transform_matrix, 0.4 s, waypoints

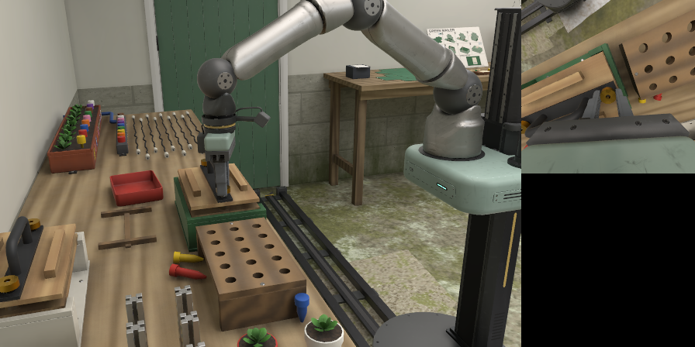R 681 136 122, 0 0 -100, 32 95 0, 27. Camera 849 1090 486, -24 -91 -33, -96 26 -3
matrix: -0.948 0.318 -0.001 0.681 0.318 0.948 -0.003 0.136 0.000 -0.004 -1.000 0.122; gripper: 0.027

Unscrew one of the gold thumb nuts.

matrix: -0.807 -0.590 0.003 0.681 -0.590 0.807 0.003 0.136 -0.005 0.000 -1.000 0.122; gripper: 0.022
